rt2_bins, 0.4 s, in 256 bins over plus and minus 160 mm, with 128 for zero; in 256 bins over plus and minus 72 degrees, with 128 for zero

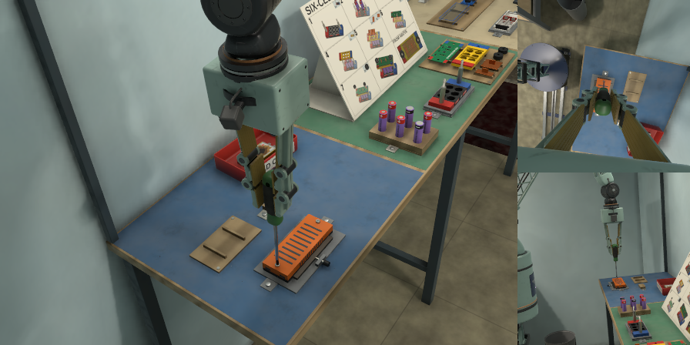R 608 109 193, 0 -4 -100, 100 6 0, 30. Base. Camera 186 601 771, 52 -58 -63, -78 -61 -8

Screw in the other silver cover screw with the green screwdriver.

0 126 129 128 128 127 63 255 128 128 128
